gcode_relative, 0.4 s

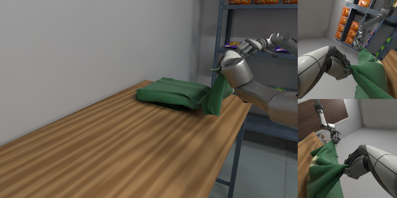R 669 -185 244, 56 52 -65, 3 77 64, 0, tips 18 44 133, 26 61 136, 6 60 136, -11 54 132. L 650 113 245, 58 -57 -58, 2 72 -69, 1, tips 18 -44 133, 25 -61 135, 6 -62 136, -11 -56 131. Base. Camera 369 1051 475, 54 -76 -36, -82 -58 0

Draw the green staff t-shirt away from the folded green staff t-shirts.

T1 G91 G1 X-4.2 Y-0.5 Z-12.6 A-0.2 B-5.0 C0.0 S0.0
T2 G91 G1 X-5.0 Y-0.1 Z-13.3 A0.0 B-4.9 C0.5 S0.4
T2 M100 (middle) 0.4 1.2 0.0
